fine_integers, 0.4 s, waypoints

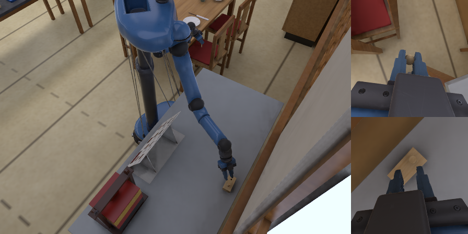R 247 -873 99, 9 -49 -87, -98 -18 0, 27. L 405 325 130, 51 16 -85, 29 -96 0, 16. Base. Camera -179 -1375 1531, 12 57 -82, 98 -20 0
24666,-87297,9864,21177,-17600,5680,2738,40485,32468,12991,-29107,-4359,-8387,1630,0,0,0

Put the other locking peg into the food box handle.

24083,-88916,9789,21108,-17625,5684,2738,40488,32498,12979,-29105,-4363,-8382,31,20,-8,-1
